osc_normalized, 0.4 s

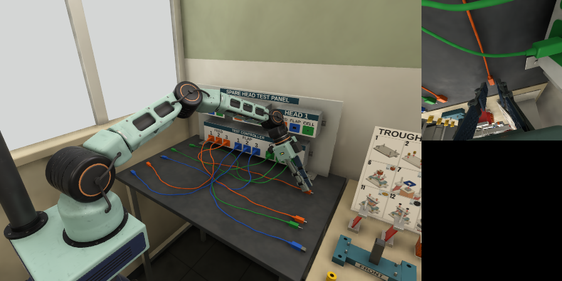R 664 -321 38, -1 -57 -82, 100 -1 0, 25. Base. Camera -134 -508 570, 71 57 -41, 62 -79 -3

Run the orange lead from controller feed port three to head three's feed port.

[0.003, 0.006, -0.088, -0.013, -0.003, -0.001, 0.64, 0.000, 0.000, 0.000]
